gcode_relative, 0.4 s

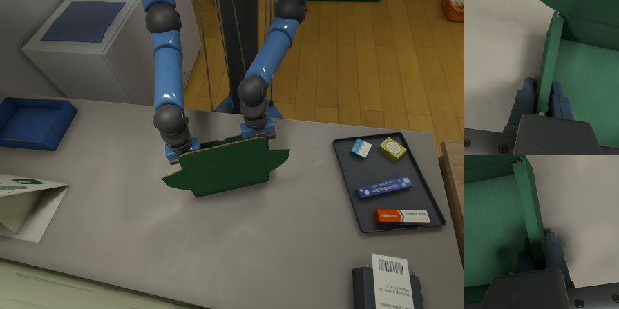R 598 -87 31, 13 4 -99, 32 -95 0, 13. L 539 129 31, 39 14 -91, 33 -95 0, 21. Base. Camera 911 143 719, -47 -14 -87, -11 99 -9

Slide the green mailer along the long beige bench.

T1 G91 G1 X0.0 Y0.0 Z0.0 A0.0 B0.0 C0.0 S9.6
T2 G91 G1 X-12.3 Y-4.8 Z0.2 A-4.9 B13.8 C-0.6 S10.6
